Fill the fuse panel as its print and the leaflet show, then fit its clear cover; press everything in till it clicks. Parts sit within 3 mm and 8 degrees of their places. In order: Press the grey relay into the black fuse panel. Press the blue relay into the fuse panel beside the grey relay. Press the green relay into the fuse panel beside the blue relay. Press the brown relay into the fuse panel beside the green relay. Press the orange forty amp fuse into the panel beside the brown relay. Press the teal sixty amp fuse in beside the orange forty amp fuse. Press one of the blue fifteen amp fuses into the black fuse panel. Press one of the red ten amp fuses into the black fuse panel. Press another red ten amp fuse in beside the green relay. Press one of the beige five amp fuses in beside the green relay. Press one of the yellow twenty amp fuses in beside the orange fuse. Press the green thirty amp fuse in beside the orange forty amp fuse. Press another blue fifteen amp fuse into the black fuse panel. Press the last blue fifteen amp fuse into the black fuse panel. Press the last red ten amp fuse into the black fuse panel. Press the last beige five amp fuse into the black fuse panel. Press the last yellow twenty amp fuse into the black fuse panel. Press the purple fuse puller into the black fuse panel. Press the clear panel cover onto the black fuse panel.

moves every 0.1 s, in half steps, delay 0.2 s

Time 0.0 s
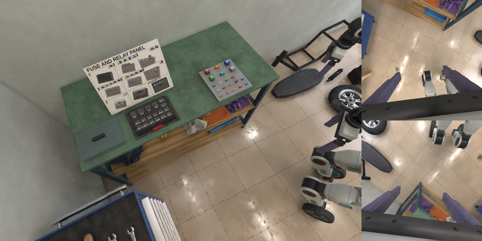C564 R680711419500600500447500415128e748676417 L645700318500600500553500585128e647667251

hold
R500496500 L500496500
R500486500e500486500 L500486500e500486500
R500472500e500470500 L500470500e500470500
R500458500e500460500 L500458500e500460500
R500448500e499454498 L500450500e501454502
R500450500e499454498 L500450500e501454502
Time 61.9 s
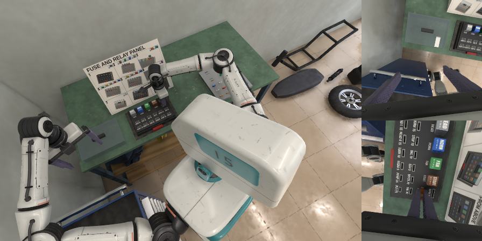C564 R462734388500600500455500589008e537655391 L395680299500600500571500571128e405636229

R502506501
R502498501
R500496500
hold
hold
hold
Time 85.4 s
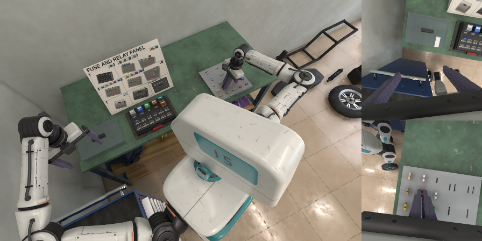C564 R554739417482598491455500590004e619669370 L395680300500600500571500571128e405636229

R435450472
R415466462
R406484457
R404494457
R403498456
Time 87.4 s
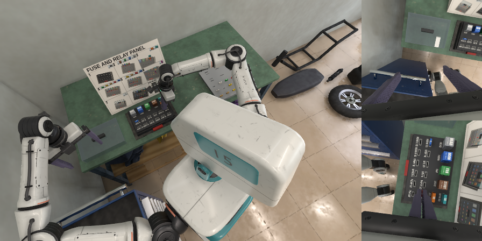C564 R456728374483598491455501589004e542653392 L395680300500600500571500571128e405635229

R413502461e415498462
R430506469
R448510478
R474510490
hold
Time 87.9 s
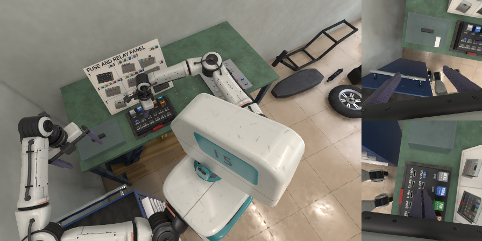C564 R436729365483598491455500589004e521654384 L395680300500600500571500571128e405636229

R500500500
hold
hold
R499508502
R499516502
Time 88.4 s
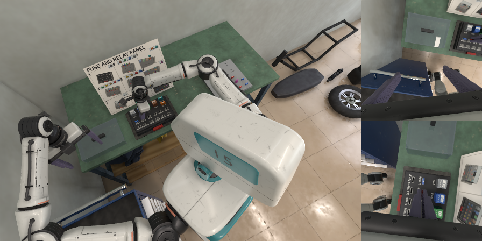C564 R434730364482598491455500589004e520655383 L395680300500600500571500571128e405636229

R500520500
R500518500
R500518500
R500520500
R500518500
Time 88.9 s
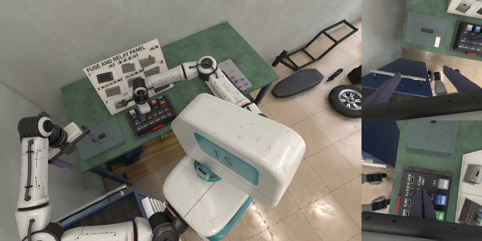C564 R434733364482598491455500589004e520657383 L395680299500600500571500571128e405636229

hold
R500504500
R500498500
R500496500
hold
hold
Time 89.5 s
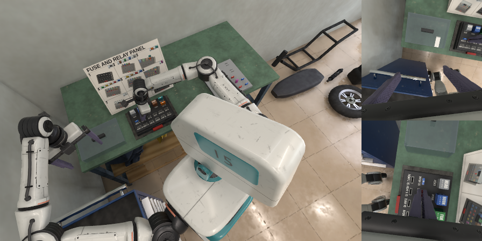C564 R434734364482598491455500589004e520657383 L395680300500600500571500571128e405636229

R500496500500500500514
R500496500500500500513
hold
hold
hold
hold
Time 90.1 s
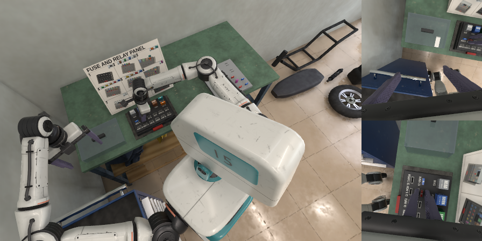C564 R434733364482598491455500589017e519657383 L395680300500600500571500571128e405636229

R504490501
R507468504
R526460516
R559474532501500498500
R582488546
R591496550501500498500
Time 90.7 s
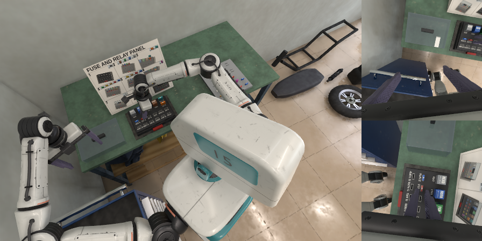C564 R443726369483598492455500590017e526653387 L395680300500600500571500571128e405636229

R594500549
R594500549501500496500e591494523
R593500551
R593502551499500496500
R593502551
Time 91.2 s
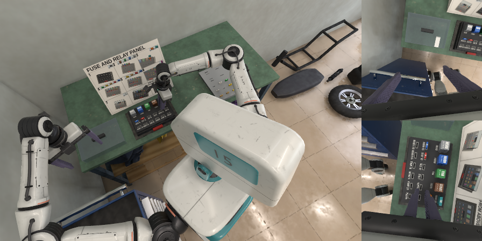C564 R466726381483598493456499590017e552652394 L395680300500600500571500571128e405636229

R594500549501500496500
R594500549
R593500551501500496500
R593502553e577506486
R591500550501500496500
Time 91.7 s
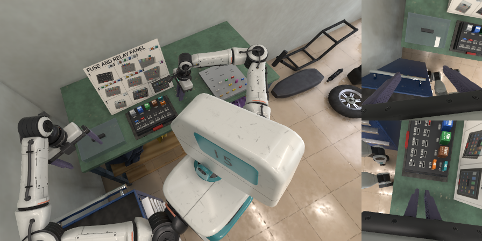C564 R492726395485599493456500590017e577656394 L395680300500600500571500571128e405636229

R594500549
R593500551501500496500
R593500551
R591500550
R593500551501500496500
